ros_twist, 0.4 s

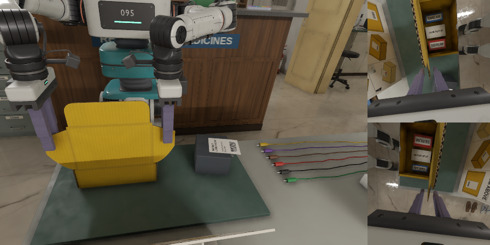R 612 -154 988, 1 -1 -100, 100 7 0, 30. L 591 130 987, 0 0 -100, -100 -6 0, 30. Base. Camera 1079 102 1329, -84 12 -53, 11 99 5

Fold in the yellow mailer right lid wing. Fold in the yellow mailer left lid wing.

right_twist: {linear: {x: 0.000, y: 0.000, z: 0.000}, angular: {x: 0.00, y: 0.00, z: 0.00}}
right_gripper: {position: 0.000}
left_twist: {linear: {x: 0.000, y: 0.000, z: 0.000}, angular: {x: 0.00, y: 0.00, z: 0.00}}
left_gripper: {position: 0.000}
cmd_vel: {linear: {x: 0.000, y: 0.000}, angular: {z: 0.000}}
